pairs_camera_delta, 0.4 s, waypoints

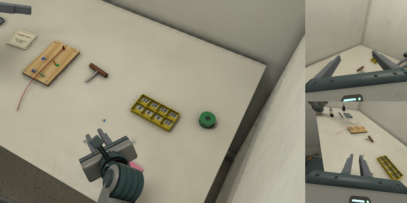R -161 99 902, -39 -28 88, 87 -43 25, 24. L -376 -308 976, 96 5 28, 19 62 -76, 128. Camera 1702, 3 -58 -82

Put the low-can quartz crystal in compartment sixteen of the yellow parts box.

R: position x=-44 y=+8 z=+59 rotation rx=-8.4 ry=-2.6 rz=-4.5 | L: position x=+0 y=+0 z=+0 rotation rx=+0.0 ry=+0.1 rz=+0.0
